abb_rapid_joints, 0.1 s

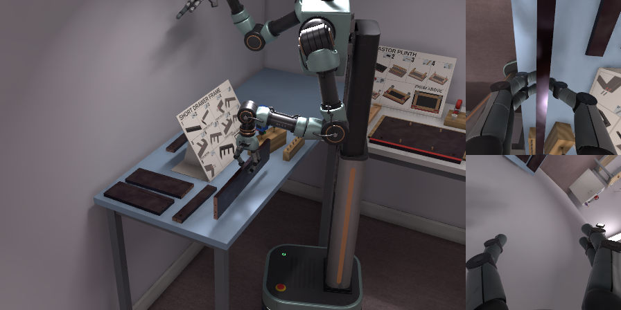R joints 49 14 107 60 -101 -73, 606 -135 601, 51 70 -51, -49 72 49, 120, tips 0 -69 146, 12 68 147, -12 67 146. L joints -21 5 123 5 -102 162, 299 252 124, 0 0 -100, 94 -35 0, 8, tips 0 12 144, 12 -13 146, -12 -13 146. Torso joints 932. Base. Camera 98 2089 1270, 12 -85 -51, -99 -14 0
T_ROB_R: MoveAbsJ [48.6,13.6,106.9,59.6,-101.2,-73.1], vmax, fine, tool0;
T_ROB_R: g_MoveTo 119.5;
T_ROB_R: Set_thumb [0.0,-69.1,145.5];
T_ROB_R: Set_index [11.5,67.6,146.6];
T_ROB_R: Set_middle [-11.5,67.4,146.4];
T_ROB_L: MoveAbsJ [-21.3,4.7,123.5,4.5,-102.0,162.3], vmax, fine, tool0;
T_ROB_L: g_MoveTo 8.0;
T_ROB_L: Set_thumb [0.0,12.4,144.3];
T_ROB_L: Set_index [11.5,-12.8,146.2];
T_ROB_L: Set_middle [-11.5,-12.6,145.9];
Set_torso [931.6];
Set_base [0.0,0.0,0.0];

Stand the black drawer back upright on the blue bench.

T_ROB_R: MoveAbsJ [48.6,13.7,106.9,59.7,-101.1,-73.1], vmax, fine, tool0;
T_ROB_R: g_MoveTo 119.8;
T_ROB_R: Set_thumb [0.0,-69.6,145.2];
T_ROB_R: Set_index [11.5,68.4,146.5];
T_ROB_R: Set_middle [-11.5,68.4,146.3];
T_ROB_L: MoveAbsJ [-21.4,4.1,121.6,3.4,-100.1,161.8], vmax, fine, tool0;
T_ROB_L: g_MoveTo 0.0;
T_ROB_L: Set_thumb [0.0,-21.7,121.8];
T_ROB_L: Set_index [11.5,19.1,126.3];
T_ROB_L: Set_middle [-11.5,16.9,129.6];
